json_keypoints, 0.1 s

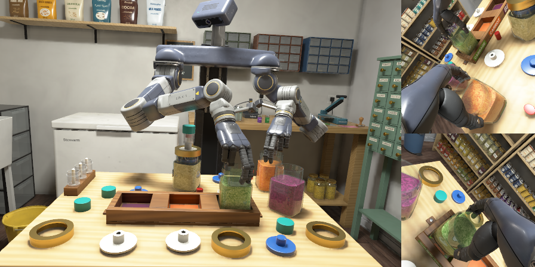R 582 13 944, 1 0 -100, 94 33 1, 77, tips 14 1 124, 24 93 125, 6 93 125, -10 43 56, -22 42 51. L 381 174 941, 0 0 -100, -87 50 0, 84, tips 15 3 124, 24 -94 126, 6 -98 125, -10 -40 66, -22 -39 60. Base. Camera 1277 -132 1187, -98 6 -19, 5 100 5
{"right": {"points": [580.9, 13.6, 1064.2, 536.0, -2.7, 944.0, 627.4, 29.1, 944.5], "thumb": [14.3, 0.8, 124.4], "index": [24.1, 92.6, 125.4], "middle": [5.6, 92.5, 125.4], "ring": [-9.8, 42.8, 55.5], "little": [-21.9, 42.1, 50.9]}, "left": {"points": [380.8, 174.9, 1060.7, 335.8, 200.5, 940.6, 425.6, 148.4, 940.7], "thumb": [15.3, 2.8, 124.2], "index": [23.9, -93.9, 125.5], "middle": [5.9, -98.2, 125.2], "ring": [-10.0, -40.5, 66.4], "little": [-21.5, -38.9, 59.9]}, "base": [0.0, 0.0, 0.000]}

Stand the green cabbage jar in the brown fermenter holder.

{"right": {"points": [579.9, 14.1, 1074.6, 527.0, -5.0, 954.3, 634.4, 32.3, 954.9], "thumb": [14.3, -10.2, 124.4], "index": [24.1, 103.6, 125.4], "middle": [5.6, 104.5, 125.4], "ring": [-9.8, 40.8, 59.5], "little": [-20.9, 40.0, 52.9]}, "left": {"points": [380.7, 174.4, 1055.2, 339.6, 197.8, 935.1, 421.8, 150.1, 935.2], "thumb": [15.3, -3.2, 124.2], "index": [23.9, -89.9, 125.5], "middle": [5.9, -93.2, 125.2], "ring": [-10.0, -39.9, 66.2], "little": [-21.0, -38.8, 60.1]}}
